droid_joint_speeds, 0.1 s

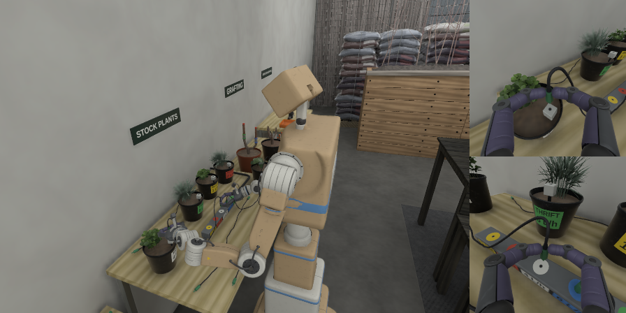R joints 1 -1 8 72 -34 -7 76, 489 -164 93, 83 45 -35, 49 -87 4, 7, tips 0 -16 130, 0 7 130. L joints 8 14 12 90 -49 -19 106, 533 249 219, 81 -47 -35, -51 -86 -2, 7, tips 0 14 130, 0 -10 131. Torso joints 656. Base. Camera -151 977 983, 38 -83 -42, -92 -39 -5

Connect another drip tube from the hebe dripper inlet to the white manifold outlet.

[0.02, -0.02, -0.09, -0.36, 0.15, 0.39, -0.34, 1.00, 0.000, 0.000, 0.000, 0.000, 0.000, 0.000, -0.02, -0.03, 0.00, -0.39, 0.12, 0.37, -0.29, 1.00, 0.000, 0.000, 0.000, 0.000, 0.000, 0.000, 0.000, 0.000, 0.000, 0.00]
